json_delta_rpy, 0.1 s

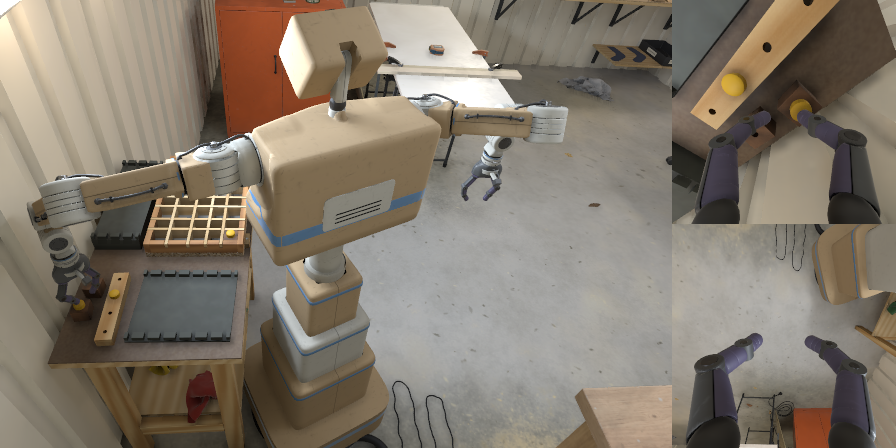R -31 -548 191, 0 0 -100, 41 91 0, 49, tips 0 -33 146, 0 33 147. L 204 644 69, 0 1 -100, -44 90 1, 31, tips 0 24 145, 0 -24 147. Base. Camera -762 484 1137, 60 -40 -69, -49 -87 8

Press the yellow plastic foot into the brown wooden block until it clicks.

{"right": {"position": {"x": -0.4, "y": -0.8, "z": -0.4}}, "left": {"position": {"x": -0.4, "y": -0.5, "z": -1.4}, "grip": 0.25, "thumb": {"thumb_x": 0.0, "thumb_y": 1.0, "thumb_z": 0.9}}}
